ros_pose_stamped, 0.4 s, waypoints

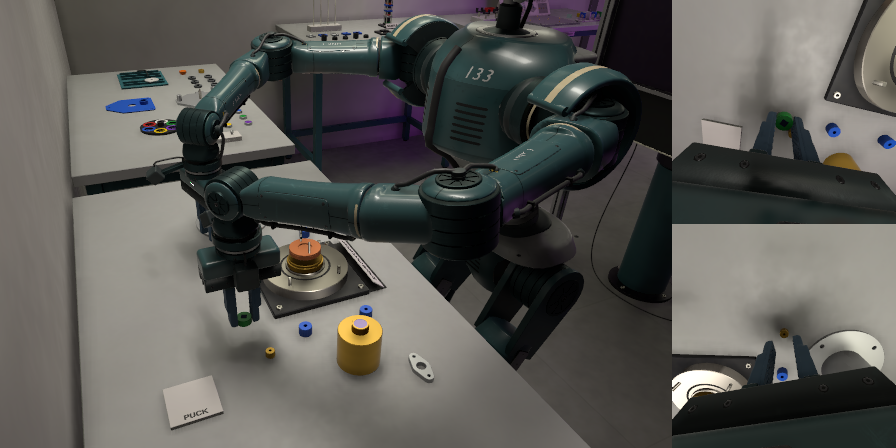R 536 -148 57, 1 0 -100, 26 -96 0, 26. L 541 114 56, 0 1 -100, -100 -1 0, 23. Base. Camera 676 739 593, -36 -78 -51, -91 40 2
right_pose: {position: {x: 0.5364, y: -0.1485, z: 0.0575}, orientation: {x: -0.991, y: -0.133, z: -0.003, w: 0.002}}
right_gripper: {position: 0.0255}
left_pose: {position: {x: 0.5413, y: 0.1136, z: 0.0559}, orientation: {x: -0.712, y: 0.702, z: 0.001, w: 0.003}}
left_gripper: {position: 0.0225}
base: {forward: 0.0000, left: 0.0000, turn_left: 0.000}

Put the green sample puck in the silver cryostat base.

right_pose: {position: {x: 0.5361, y: -0.1487, z: 0.0573}, orientation: {x: -0.991, y: -0.133, z: -0.003, w: 0.002}}
left_pose: {position: {x: 0.4238, y: 0.0157, z: 0.1244}, orientation: {x: -0.712, y: 0.702, z: 0.003, w: -0.002}}
left_gripper: {position: 0.0000}
